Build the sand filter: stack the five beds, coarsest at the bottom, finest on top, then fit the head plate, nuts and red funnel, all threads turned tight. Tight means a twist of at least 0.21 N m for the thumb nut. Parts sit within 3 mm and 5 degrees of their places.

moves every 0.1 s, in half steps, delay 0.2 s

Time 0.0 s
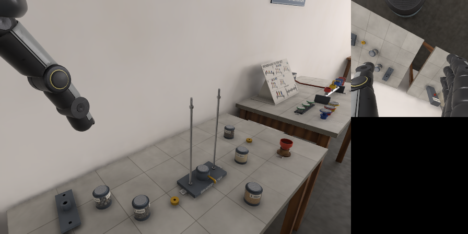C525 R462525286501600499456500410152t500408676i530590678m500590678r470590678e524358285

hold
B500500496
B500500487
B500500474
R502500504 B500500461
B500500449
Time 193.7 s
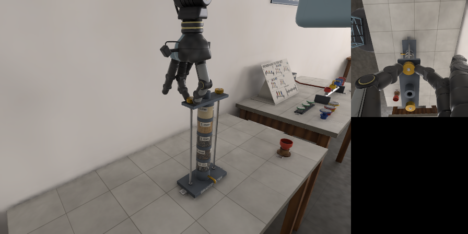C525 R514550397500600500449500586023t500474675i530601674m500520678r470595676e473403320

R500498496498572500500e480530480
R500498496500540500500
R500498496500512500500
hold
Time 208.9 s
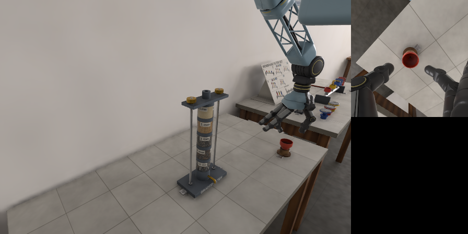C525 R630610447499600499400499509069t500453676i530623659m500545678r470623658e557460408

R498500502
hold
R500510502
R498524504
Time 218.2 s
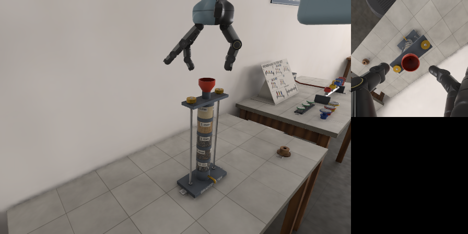C525 R529526404498600501400498509089t500443676i530625657m500555678r470625657e488382325

R537484421498500498500
R527490440
R515494463
hold
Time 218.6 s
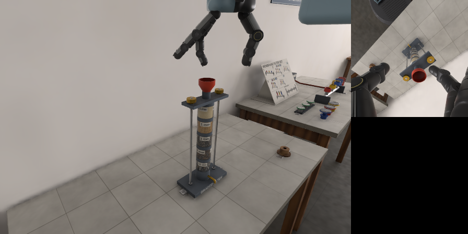C525 R536521387499600501400499509089t500443676i530625657m500555678r470625657e493371315

hold
hold
hold
hold
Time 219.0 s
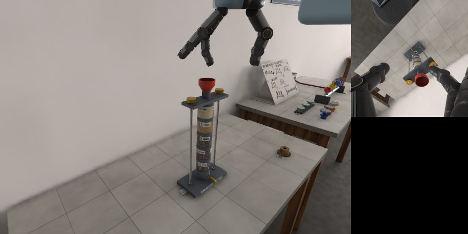C525 R538520382499600500400499509089t500443676i530625657m500555678r470625657e494369312

R502500500
hold
hold
hold
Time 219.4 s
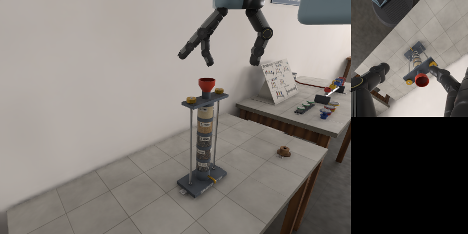C525 R538520382500600500400500509089t500443676i530625657m500555678r470625657e494369312

hold
R500500500
hold
hold
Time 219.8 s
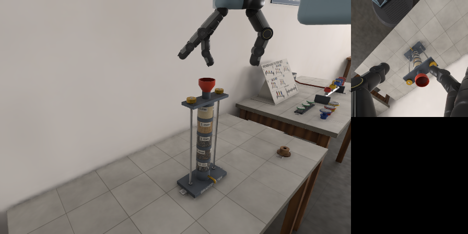C525 R538520382500600500400500509089t500443676i530625657m500555678r470625657e494369312

hold
hold
hold
hold
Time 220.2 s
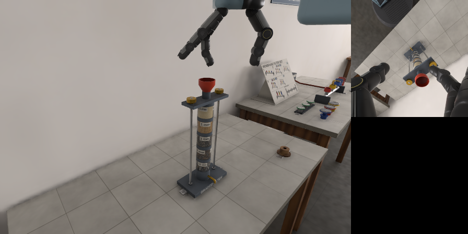C525 R538520382500600500400500509089t500443676i530625657m500555678r470625657e494369312

done
